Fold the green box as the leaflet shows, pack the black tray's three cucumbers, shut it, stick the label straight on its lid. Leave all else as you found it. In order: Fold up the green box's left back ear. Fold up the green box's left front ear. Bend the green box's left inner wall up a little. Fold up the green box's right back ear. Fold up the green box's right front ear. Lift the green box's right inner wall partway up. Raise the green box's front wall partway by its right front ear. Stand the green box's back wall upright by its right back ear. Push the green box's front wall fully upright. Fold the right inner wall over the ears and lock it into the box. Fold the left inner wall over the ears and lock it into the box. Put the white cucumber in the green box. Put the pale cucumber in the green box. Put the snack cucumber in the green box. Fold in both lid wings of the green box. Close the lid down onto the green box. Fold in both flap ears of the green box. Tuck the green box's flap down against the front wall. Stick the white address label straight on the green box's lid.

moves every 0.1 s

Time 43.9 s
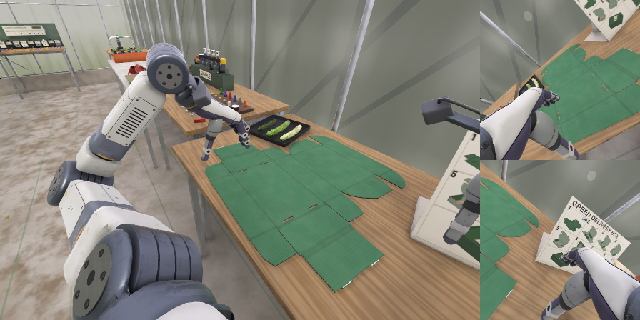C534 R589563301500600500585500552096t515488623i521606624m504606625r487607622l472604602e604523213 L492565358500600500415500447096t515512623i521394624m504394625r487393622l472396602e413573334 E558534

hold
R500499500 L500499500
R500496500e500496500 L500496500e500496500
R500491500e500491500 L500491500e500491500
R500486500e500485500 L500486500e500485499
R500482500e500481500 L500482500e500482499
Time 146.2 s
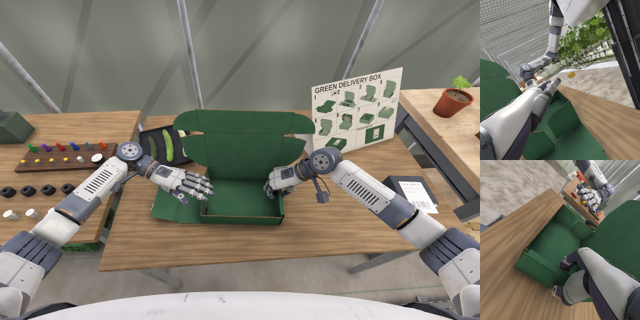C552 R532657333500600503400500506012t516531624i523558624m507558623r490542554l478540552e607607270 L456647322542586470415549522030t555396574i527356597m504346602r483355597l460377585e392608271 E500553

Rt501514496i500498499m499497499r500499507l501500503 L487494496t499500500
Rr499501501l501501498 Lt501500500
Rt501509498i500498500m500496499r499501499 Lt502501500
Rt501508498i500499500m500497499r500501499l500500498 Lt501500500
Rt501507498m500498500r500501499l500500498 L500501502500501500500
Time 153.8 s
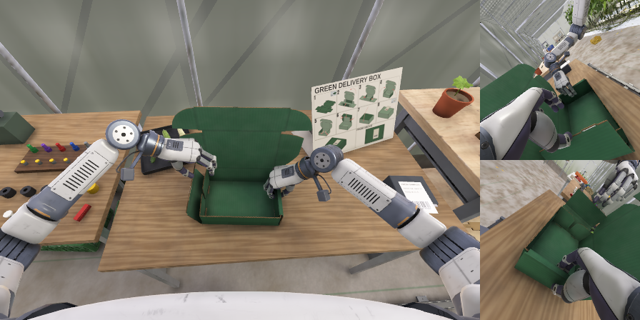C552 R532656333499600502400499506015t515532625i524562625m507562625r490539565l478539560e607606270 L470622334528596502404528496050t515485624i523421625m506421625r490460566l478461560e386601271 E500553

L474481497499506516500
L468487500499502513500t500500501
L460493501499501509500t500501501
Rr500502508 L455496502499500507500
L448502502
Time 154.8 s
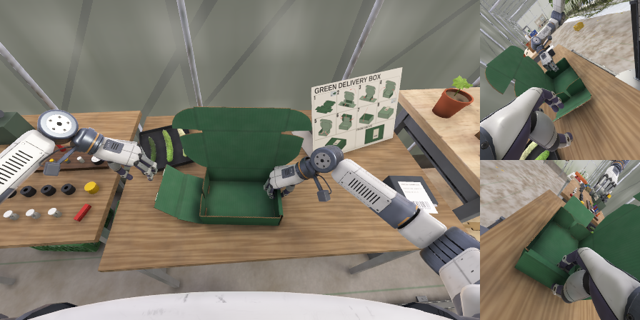C552 R532656333499600502400499507015t515532625i524562625m507562625r490540566l478539560e607606270 L423630334510600500400510499051t515486625i523421625m506421625r490460566l478461560e370585262 E500553

Rr499501507 L485557501500501505500
L498554501500500510500
L514550501500500513500
L525545501500500512500
L537529501500500508500
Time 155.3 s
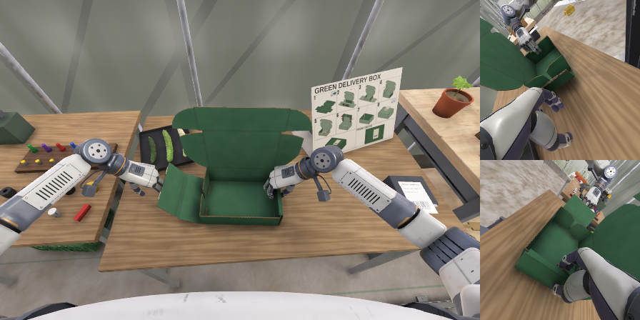C552 R532656333499600502400499507015t515532625i524562625m507562625r490540566l478539560e607606270 L426656334493600500400493500051t515486625i523421625m506421625r490460566l478461560e376594263 E500553

L543509501500500503500
Rr500500506 L540491501500500496500
L533481500500500490500
L527476500500500485500
L525475500500500482500
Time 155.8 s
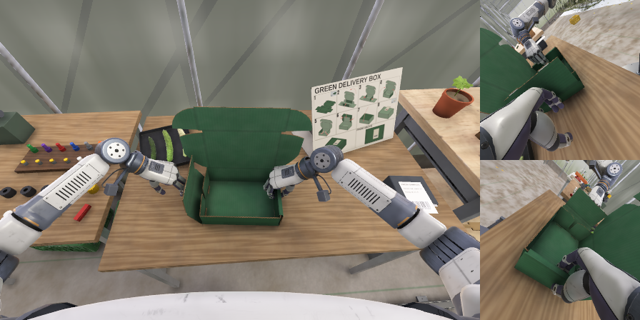C552 R532656333499600502400499506015t515532625i524562625m507562625r490540565l478539560e607606270 L444649333507600500400507500051t515486625i523421625m506421625r490460566l478461560e380599265 E500553

L524477501500500479500
L523480501500500476500
L522487501500499475500m500499501e508514492
L522495501500499476500e512517492
L524502501500500477500
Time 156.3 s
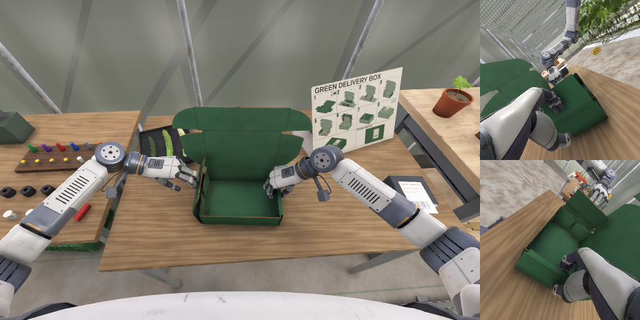C552 R532656333499600502400499506015t515532625i524562625m507562625r490540565l478539560e607606270 L457641333547588500412547499050t515486625i523421625m506421626r490460566l478461560e384605262 E500553

L525506500501500480500
Rr500501507 L524510500500500486500
L521513500500500493500m500500499
L519516501500500499500i500499500
L517516501500500506500i501498500
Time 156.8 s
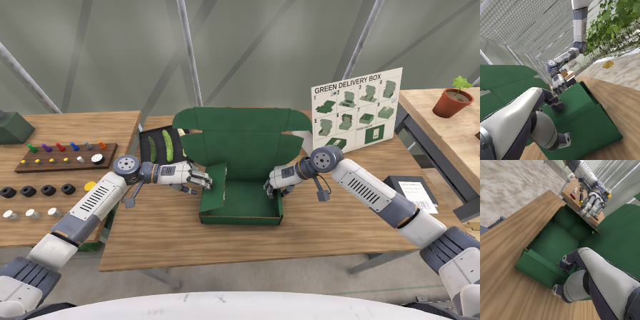C552 R532656333499600502400499506015t515532625i524562625m507562625r490540565l478539560e607606270 L469646333561579501421561499050t515486625i523422625m506421625r490460566l478461560e393614261 E500553

L516512504499501519500i501497500
L516509506499501532500i500499500m500499501
L514509507499500538500
L511512504500499535500m500500501
L505510503500499523500
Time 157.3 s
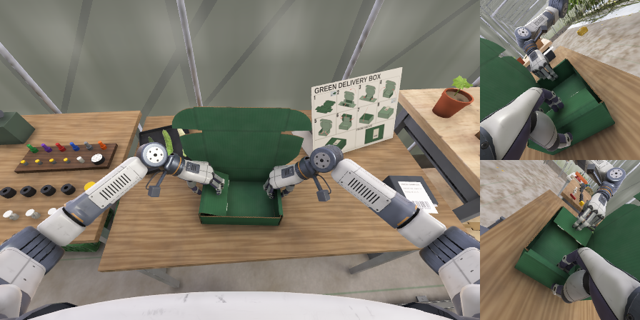C552 R532656333499600502400499506015t515532625i524562625m507562625r490540565l478539560e607606270 L473652334513599500401513500052t515486625i524420625m506420625r490460566l478461560e393607273 E500553

hold
L499502501500500502500
Lm500502500
hold
hold
hold
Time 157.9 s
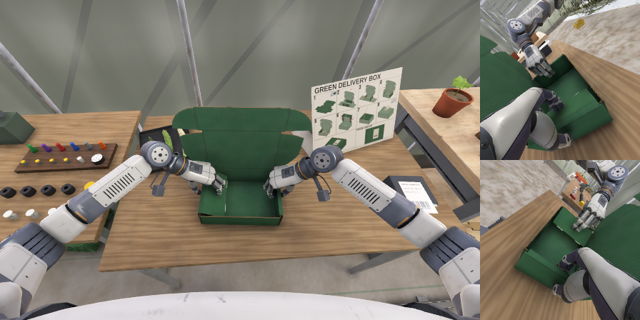C552 R532656333499600502400499506015t515532625i524562625m507562625r490540565l478539560e607606270 L473652334509600500400509499051t515486625i524420625m506420625r490460566l478461560e393606275 E500553

L500503499500500505500t500495500i500505500m500501500
L500504496500500509500m499500500
L500504497500500510500t500495500i500505500m499500500
L499504499499500507500t501494499i500502500m500503499
Lt501493499i500502500m501504499r500500499l501500499
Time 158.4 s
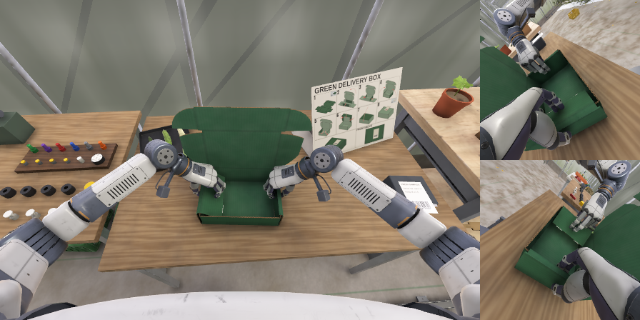C552 R532656333499600502400499506015t515532625i524562625m507562625r490540565l478539560e607606270 L472653333498600500400498499045t515482625i524424625m506421625r490460566l478461560e394606277 E500553

L499503501t501493499i500504500m501505500r500500498l501500498
L499503500t501494499i500505499m500504500
Lt501492499i500506499m500505499r500499498l500500498
Rr499500507 L499502501t501491499i500505499m500505499r500499498
L499502501t502490498i499505499m500505499l500500498
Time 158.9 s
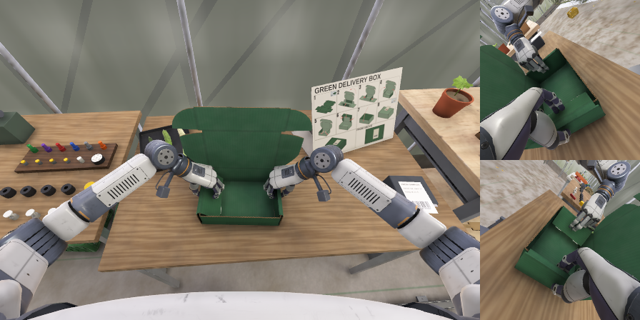C552 R532656333499600502400499506015t515532625i524562625m507562625r490540565l478539560e607606270 L471654333497600500400497499037t515478624i524427625m506425625r490459563l479460557e394606277 E500553

L498502501t502489498i499505499m500505499r500500498
L498502501t502489498i499506499m499505499
L498501502t502489498i500507499m499506499
L498501502500500498500t502489498i500507499m500506499l500499499
L497501501500500497500t502488498i500507499m500506499r500499499
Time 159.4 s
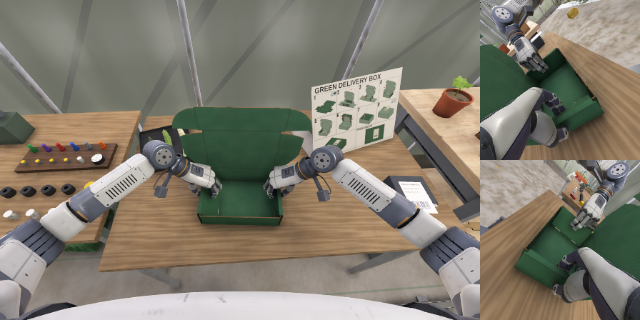C552 R532656333499600502400499506015t515532625i524562625m507562625r490539565l478539560e607606270 L470654333498600500400498500027t515472623i524432624m506430624r490459561l479460555e393605276 E500553

L497501501500500496500t502487497i499508499m500506499
L497501501500500494500t502487496i499509498m500507498r500500499
Rr500501507 L497501501500500493500t502486496i499510498m500508498l500500499
L498501501500500494500t502486496i499510498r500500499
L498501501500500495500t502486496i499510497m500507498
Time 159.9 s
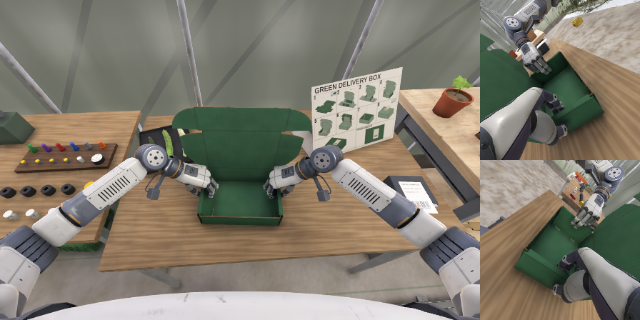C552 R532656333499600502400499506015t515532625i524562625m507562625r490540565l478539560e607606270 L469654333508600500400508500016t516466622i523436625m506435624r490459560l478459554e391606273 E500553

Rr500501507 Lt502484495i499511497m499508497r499499499
Lt502483495i498512497m499509497l501500499
Lt502483494i498513496m499510497r500499499
Lt502481493i498515495m500511496r500500499
Lt502480493m500512496r500500499l500499499
L500501501500500498500t503478492i498516495m500513495r500500499
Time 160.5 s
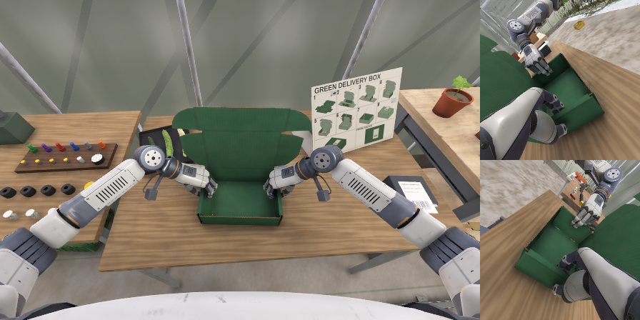C552 R532656333499600502400499506015t515532625i524562625m507562625r490540565l478539560e607606270 L468654333511599500401511500015t515466623i524436625m506436624r490458558l478459552e391606272 E500553

L500501501500500495500
L500501501500499494500t503476490i498516494m499513494r500499499l500500499
L500501501500500493500
L500501501500500493500t503474489i497517493m499514494r500499499
L501501501500500495500
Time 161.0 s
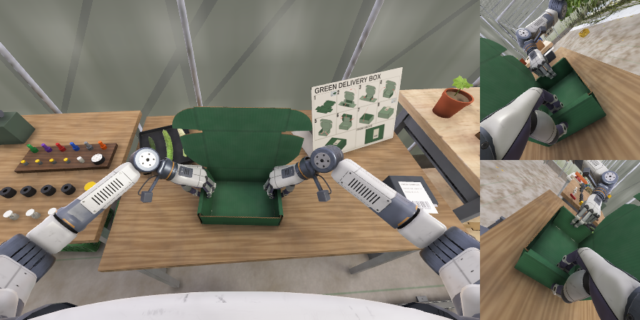C552 R532656333499600502400499506015t515532625i524562625m507562625r490540565l478539560e607606270 L468654333521598501402521499013t515465623i523438625m506437624r490457557l478459551e390607269 E500553

L501501501
L501501502499500500500
L502501502499500503500
L503501502500500505500t503475489i499514495m500511495r500500499
L502501502500500505500
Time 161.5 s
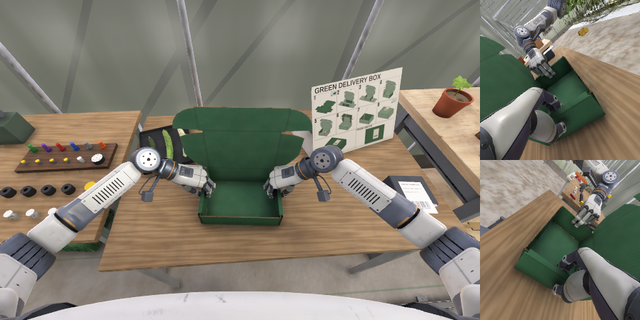C552 R532656333499600502400499506015t515532625i524562625m507562625r490540565l478539560e607606270 L468654333518598500402518499008t515463622i524441624m506440623r490457556l478459551e390607270 E500553

hold
hold
L502503501500500503500
L502505501500500506500
L502507501
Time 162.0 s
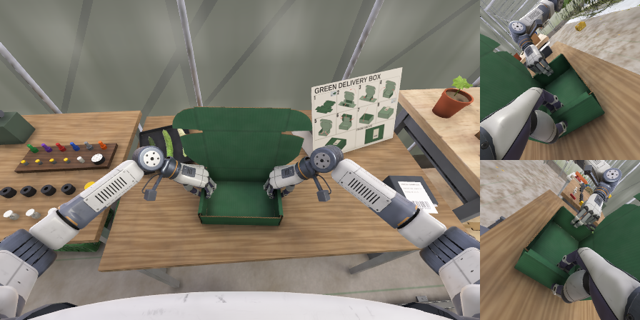C552 R532656333499600502400499506015t515532625i524562625m507562625r490540565l478539560e607606271 L468654333512599500401512499007t515463622i524441624m506440623r490457556l478459551e391606272 E500553

L501511501
L501514501499500502500
L500518501499500503500t503474488i497513495
Rr500500506 L500521501499500504500
L500521501499500505500
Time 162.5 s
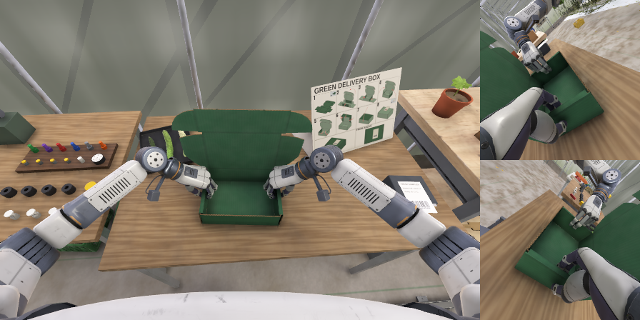C552 R532657334499600502400499506015t515532625i524562625m507562625r490540566l478539560e607606271 L469656334509600501400509499007t515462622i524441624m506439623r490457556l478459551e391607273 E500553

L500522501499500506500
L499524501498500506500
L499524501498500505500
L498524500
L498524500
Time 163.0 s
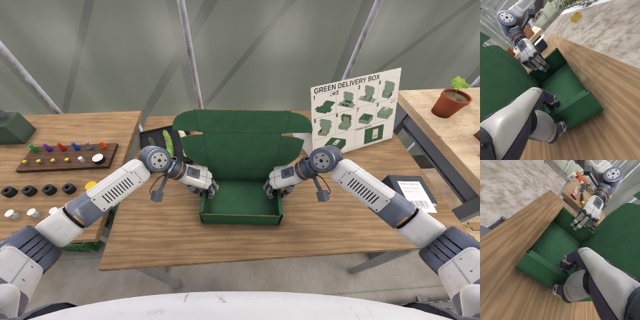C552 R532657334499600502400499506015t515532625i524562625m507562625r490540566l478539560e607607272 L469657335504600503400504500007t516462622i524441624m506440623r490457555l478459551e392607275 E500553

Rr499500506 L498524500496500502500
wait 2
R502519496496500499500t500489499i500511500m500511500 L498520500t501487495i499507498m500506498
R503520495496500501500t500486499i500515500m500515500 L498517500t500499500i500501500m500501500r500500501
R503518495496500502500i500512500r500500506 L499513500496501501500t500502500i500498500m500498500r500500501
R504514495496500502500t500494500 L499509500496500499500t500503500i500496500m500496500r500500501
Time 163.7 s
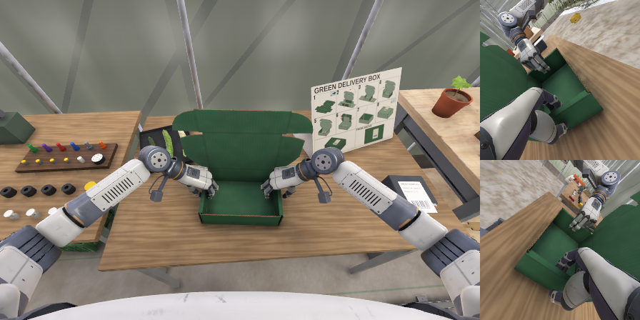C552 R532657333496600502400496507042t515519624i524576625m507576625r490540565l478539560e607607270 L469657334504600503400504500012t515465623i524439624m506438623r490457555l478459551e392606274 E500553

R503509495496500502500 L499503500497500498500t500511500i500488500m500488500r500501502l500500502
R503501496496499502500 L499496501497500498500t500518501i500486501m500487502r500502505l500501504
R502488496 L499482501498500498500r500503509l500501503e494491504
R502472498498500500500 L499467501t500508501r499501505l501502503
R503458500499500499500r500501499 L496457499500500501500i500498500m500498500r499500502l501500502
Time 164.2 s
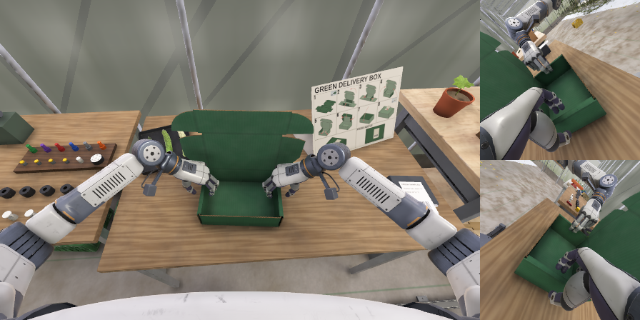C552 R532648330494600499400494506044t515517624i524576625m507577625r490539571l478539560e609605268 L468647333507600500400507500043t515483624i524425625m506425625r490459562l478461556e389604273 E500553

R508455500500500498500r500501497 L490456497500498502500r500500502l500500502
R522465497499502497500r500501496 L474468486499489503500r500501503l500500502
R537477493499505497500r500500498 L458483473499478504500r500500502
R552485487499507497500r500500498 L451494464499473504500r500500502l500500502
R559489484500508497500 L455496464499474503500l501500502
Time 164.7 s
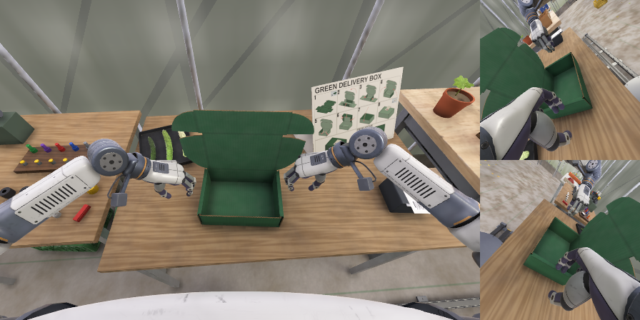C552 R550634327499600499401499514044t515517624i524576625m507577625r490540567l478539560e621594264 L451635322501600501404501471044t515483624i524424625m506424625r490460566l478460558e373591260 E500553

R552493486500507497500 L474498477499483502500
R540496491499505498500 L490500492
R522500497499503499500
hold
hold
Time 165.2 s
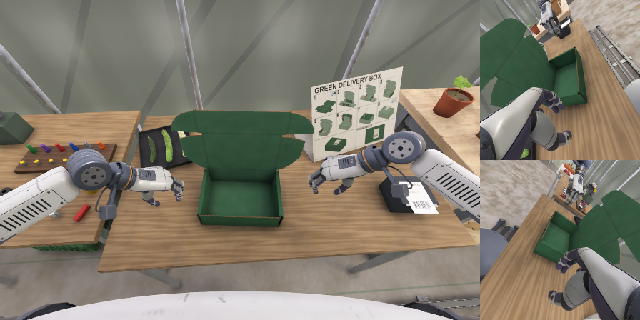C552 R564632323500600498402501520044t515517624i524576625m507577625r490540566l478539560e630584253 L446635318500600500408500461044t515483624i524424625m506424625r490460566l479461559e366584252 E500553

R499500499
R500500499
L501501501
hold
R501501499
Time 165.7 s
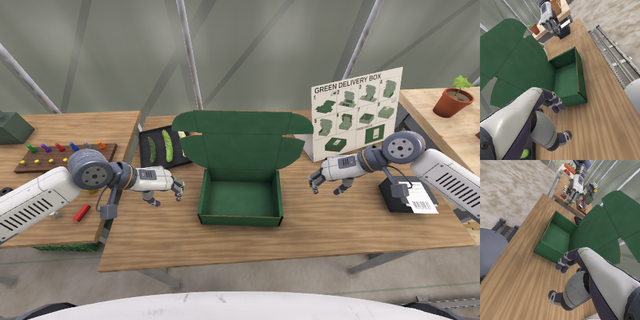C552 R564632323501600498402501520044t515517624i524576625m507577625r490540566l478539560e630584253 L446635318500600500408500461044t515483624i524424625m506424625r490460566l479461559e367584252 E500553

R501500498
hold
hold
hold
B500501498
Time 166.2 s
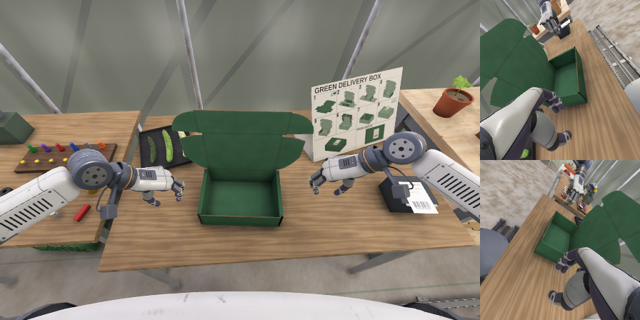C552 R564632323501600498402501520044t515517624i524576625m507577625r490540566l478539560e630584253 L446635318500600500408500461044t515483624i524424625m506424625r490460566l479461559e367584252 E500553

B499504490
B499510476
B499517461
B498522448
B497526439
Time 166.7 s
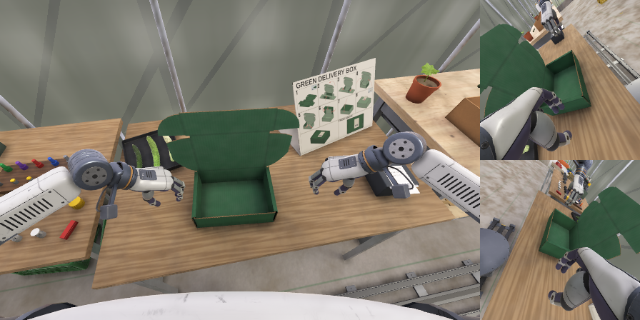C552 R564632323501600498402501520044t515517624i524576625m507577625r490540566l478539560e631584256 L446635318500600500408500461044t515483624i524424625m506424625r490460566l479461559e367584250 E500553

B495529433
B493530428
R500500499 B491529429
B490527433
B491524441
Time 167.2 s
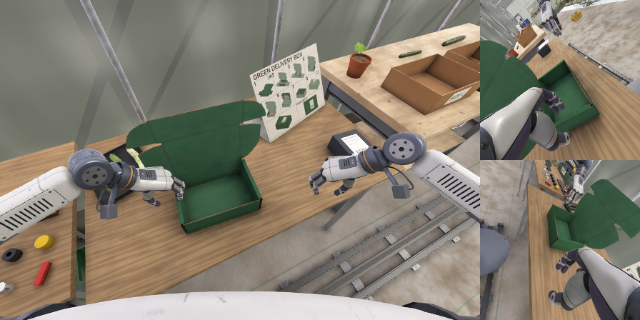C552 R564632323501600498402501520044t515517624i524576625m507577625r490540566l478539560e631584256 L446635319500600500408500461044t515483624i524424625m506424625r490460566l479461559e367584250 E500553

B492519451
B493513464
B495507479
hold
hold
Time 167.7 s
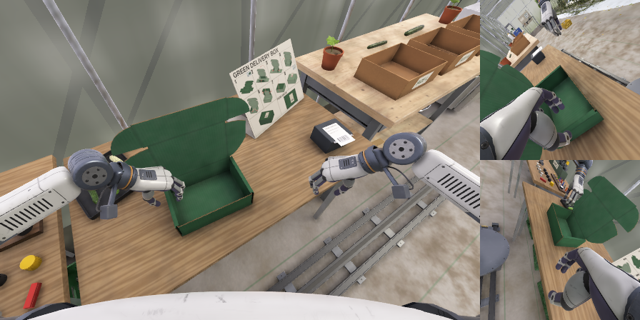C552 R564632323501600499402501520044t515517624i524576625m507577625r490540566l478539560e630584253 L446635319500600500408500461044t515483624i524424625m506424625r490460566l479461559e367584253 E500553

hold
hold
hold
hold
hold
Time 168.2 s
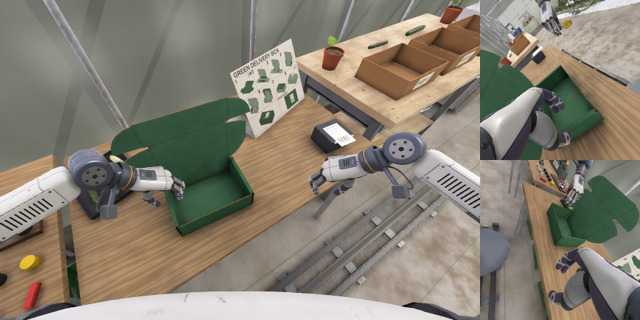C552 R564632323501600498402501520044t515517624i524576625m507577625r490540566l478539560e630584253 L446635318500600500408500461044t515483624i524424625m506424625r490460566l479461559e367584253 E500553

hold
L491500499501494501500
L480500496502487501500
L465501492504477503500
L454501491505470504500
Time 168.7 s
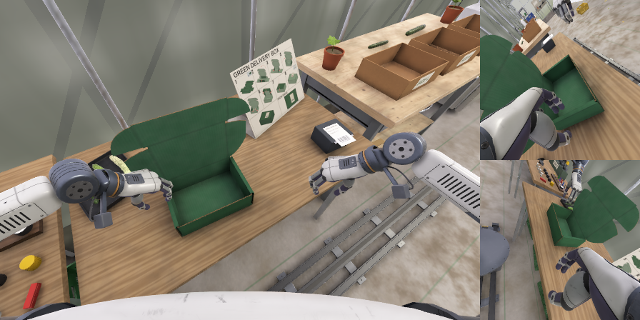C552 R564632323501600498402501520044t515517624i524576625m507577625r490540566l478539560e630584253 L436636317496600503420499440044t515483624i524424625m506424625r490460566l479461559e362575246 E500553

L451500492505468505500
L454500494504470504500
L456501496504471505500
L451501499503469506500
L448500503503467506500
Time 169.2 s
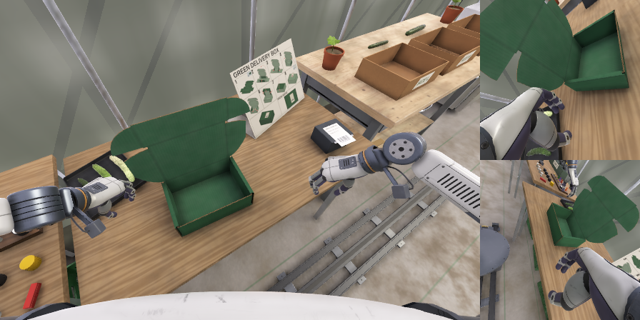C552 R564632323501600498402501520044t515517624i524576625m507577625r490540566l478539560e630584253 L410636315485599505462499407044t515483624i524424625m506424625r490460566l479461559e357545241 E500553

L454501509503473505500
L463502516502482504500
L473504527502494502500
L480507537502505500500
L483510545503513499500
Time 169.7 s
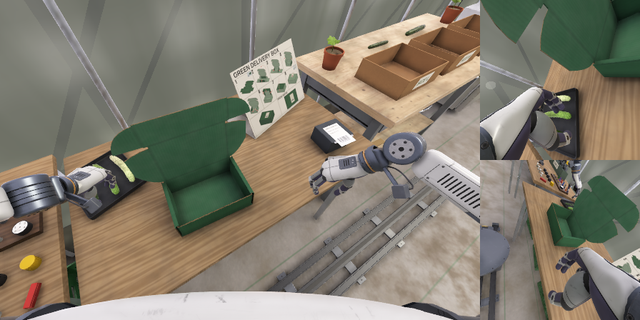C552 R564632323501600498402501520044t515517624i524576625m507577625r490540566l478539560e630584253 L394638328481598506477501403044t515483624i524424625m506424625r490460566l479461559e357548241 E500553

L482512549503516499500
L482512549504518499500e507549510
L485511546504518499500
L486511544505518499500
L487512542504518499500
